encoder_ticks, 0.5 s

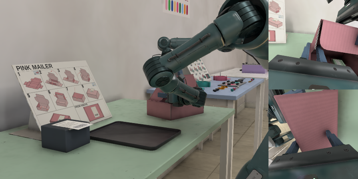R joints 78 3 -79 46 91 -105 -41, 511 -29 148, -38 3 -92, 92 -8 -38, 85. L joints 55 33 -108 108 -43 -81 110, 496 81 110, 99 -12 -5, -12 -99 -2, 22. Torso joints 412. Base. Camera -392 1144 326, 70 -70 -14, -70 -71 -1
2940,2078,1152,2570,3086,859,1584,85,2669,2418,825,3271,1558,1127,3302,22,412,0,0,2048

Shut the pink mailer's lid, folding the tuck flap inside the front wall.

2939,2078,1150,2568,3083,863,1582,84,2632,2503,765,3413,1474,1040,3285,22,413,0,0,2048
